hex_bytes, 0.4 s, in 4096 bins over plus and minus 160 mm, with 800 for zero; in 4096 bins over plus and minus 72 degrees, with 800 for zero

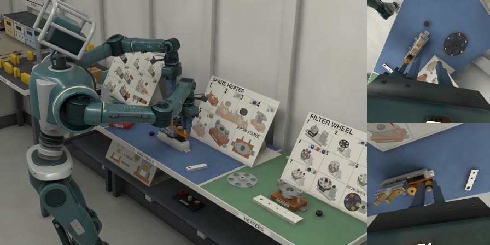R 25 1086 2297, 0 100 1, 61 0 -79, 19. L -45 958 2442, 1 100 -1, 42 0 91, 38. Base. Camera 1193, 0 42 91, 100 -1 0

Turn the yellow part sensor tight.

7F680E80580880ED4FFEC800800800800800800A69800800800
